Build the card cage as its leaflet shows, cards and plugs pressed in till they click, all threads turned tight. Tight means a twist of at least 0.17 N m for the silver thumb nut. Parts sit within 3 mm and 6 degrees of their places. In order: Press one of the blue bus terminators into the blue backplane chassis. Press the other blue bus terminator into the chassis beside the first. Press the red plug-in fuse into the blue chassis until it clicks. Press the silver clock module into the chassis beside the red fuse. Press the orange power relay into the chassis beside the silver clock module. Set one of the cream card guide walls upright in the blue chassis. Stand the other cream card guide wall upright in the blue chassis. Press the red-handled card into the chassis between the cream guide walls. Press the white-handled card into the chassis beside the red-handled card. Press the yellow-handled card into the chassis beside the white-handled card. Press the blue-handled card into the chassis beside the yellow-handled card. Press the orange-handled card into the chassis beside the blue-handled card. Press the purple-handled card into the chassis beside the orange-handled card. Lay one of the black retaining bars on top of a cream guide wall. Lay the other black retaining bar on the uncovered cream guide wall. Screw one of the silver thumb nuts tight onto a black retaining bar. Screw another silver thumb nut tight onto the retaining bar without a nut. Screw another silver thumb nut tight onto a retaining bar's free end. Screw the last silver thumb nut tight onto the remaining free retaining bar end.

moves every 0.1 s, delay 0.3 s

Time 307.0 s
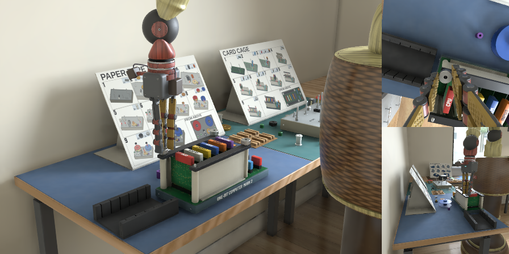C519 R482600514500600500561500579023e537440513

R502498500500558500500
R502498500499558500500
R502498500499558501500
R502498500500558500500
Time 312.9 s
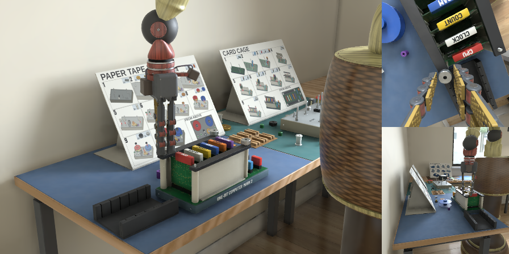C519 R482600514500600500539500408030e537441513

hold
hold
hold
hold
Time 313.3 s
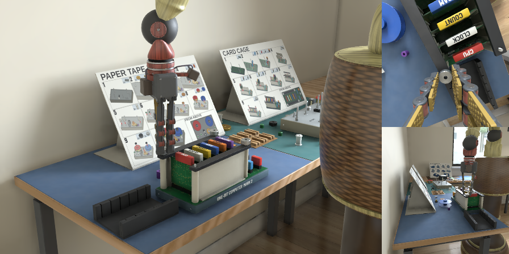C519 R482600514500600500539500408023e537441513

hold
hold
R502498500500513500500
R502498500500535500500
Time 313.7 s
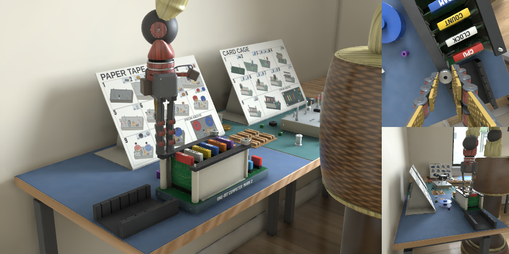C519 R482600514500600500539500408022e537440513

R502498500500551500500
R502498499500557501500
R502498499500558501500
R502498499499558500500
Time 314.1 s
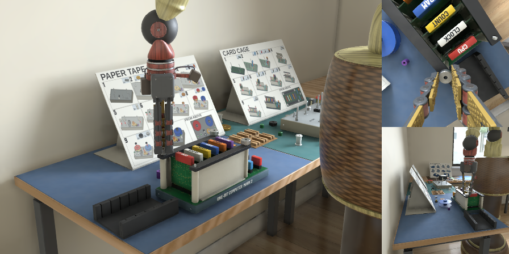C519 R482600514500600500498500400022e537441513

R502498500499558500500
R502498500499558501500
R502498500499557501500
R502498499499557501500
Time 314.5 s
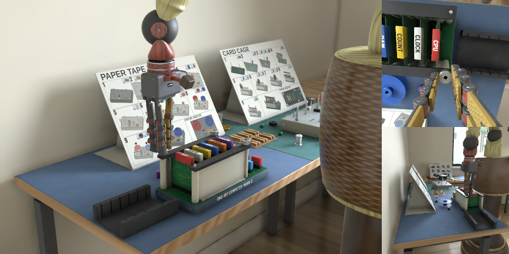C519 R482600514500600501432501427022e537441513

R502498499499558501500
R502498500500558501500
R502498500500558501500
R502498500500558500500
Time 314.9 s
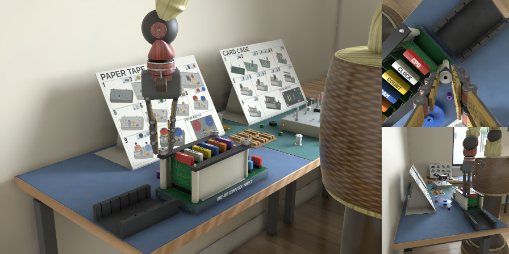C519 R482600514500600500400500500022e537441513

R502498500499559500500
R502498500499559500500
R502498500500547500500
R503498501500525500500
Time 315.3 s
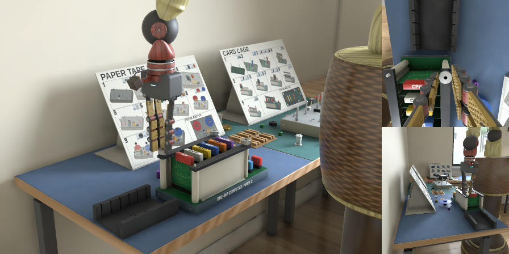C519 R482600514500600500440500580023e537441513

hold
R502498500
hold
R502498500500500500510
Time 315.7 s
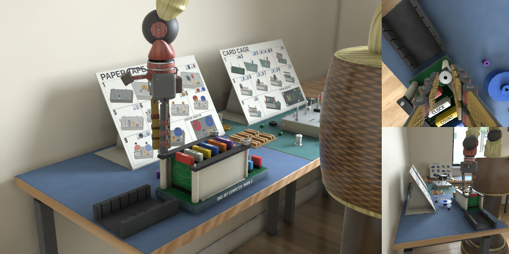C519 R482600514500600500477500597022e538440513

R502498500500500500508
hold
hold
hold
hold
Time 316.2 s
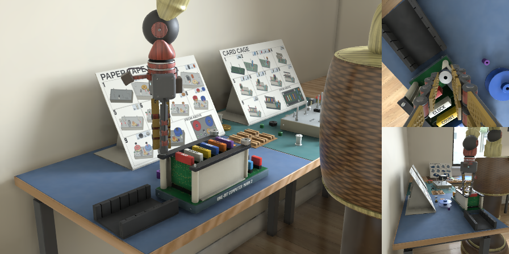C519 R482600514500600500479500598024e538440513

R501493500
R501482500
R504476510500493500503
R510479527500480500500
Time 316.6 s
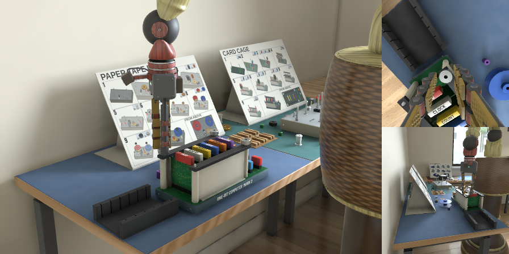C519 R482600514500600500478500598030e538440513

R515487541500469500500
R516494547501463500500
R515499546501460500500
R516502543501459500500
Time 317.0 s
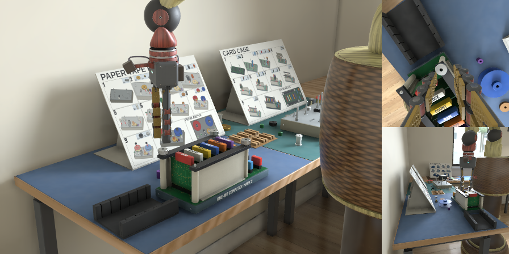C519 R485592521500600500461500592031e543434519

R515503541501459500500
R516503539501459500500
R516505538501459500500
R516506538501459500500
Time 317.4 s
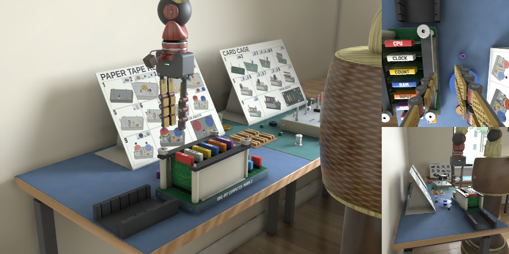C519 R491593539499600500418500557033e545433530

R516506538501459499500
R517506537501459500500
R517506537501460500500
R518506537501460500500
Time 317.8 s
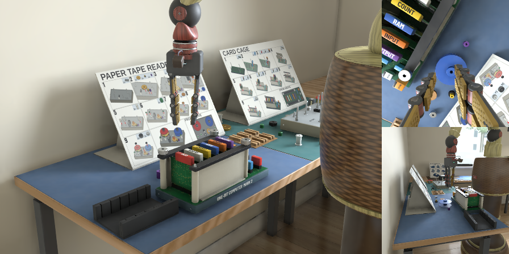C519 R497596555499600499400499501033e547435540

R517505538501459500500
R518504539501459500500
R519503541501459500500
R520504543501459500500
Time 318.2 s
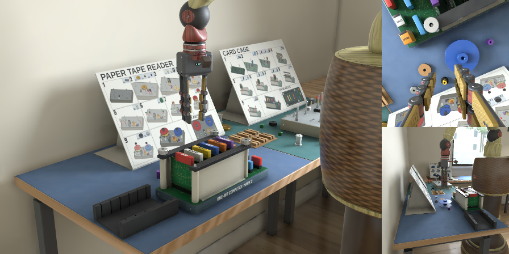C519 R503598569500600499412499452033e549437547

R520507543501461500500
R519511541501464500500
R515516531501473500500
R508520517501486500500
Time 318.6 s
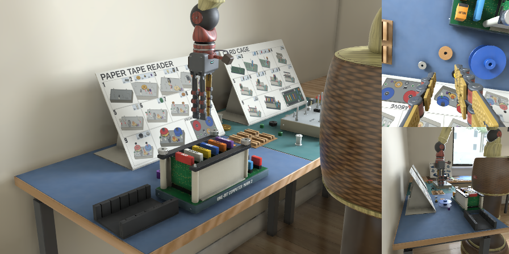C519 R511601588500600499460499408033e554440561

R503517504
R501508499
hold
hold
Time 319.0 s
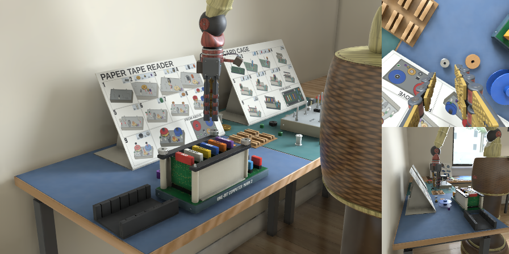C519 R516609599500600499491499400033e554447568

hold
R501508500
R501518500
R501527500
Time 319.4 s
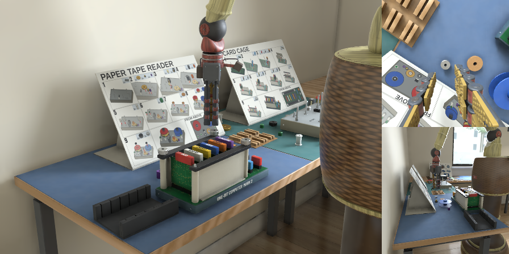C519 R516610599500600500490500400033e554447568

R500529501
R501527500
R502521499
R502515499
